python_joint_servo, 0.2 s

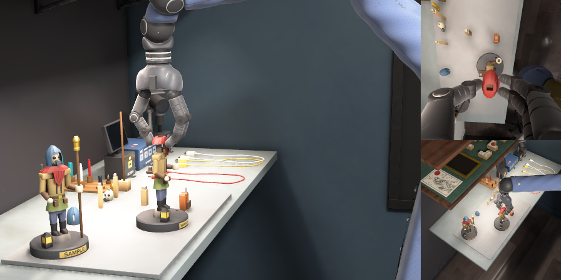R joints 133 21 -125 91 -73 40 -45, 812 -121 228, 0 1 -100, -95 -31 0, 32, tips 0 -29 176, 15 26 178, -15 27 178. Torso joints 499. Base. Camera -166 1153 548, 54 -82 -20, -84 -55 -2
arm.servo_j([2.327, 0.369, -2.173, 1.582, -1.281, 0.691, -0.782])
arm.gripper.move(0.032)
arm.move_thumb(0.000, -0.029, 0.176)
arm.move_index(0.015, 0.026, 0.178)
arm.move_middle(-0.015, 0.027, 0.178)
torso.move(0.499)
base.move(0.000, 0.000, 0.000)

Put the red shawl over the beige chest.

arm.servo_j([2.317, 0.370, -2.172, 1.585, -1.274, 0.681, -0.777])
arm.gripper.move(0.018)
arm.move_thumb(0.000, -0.022, 0.174)
arm.move_index(0.015, 0.020, 0.176)
arm.move_middle(-0.015, 0.020, 0.176)
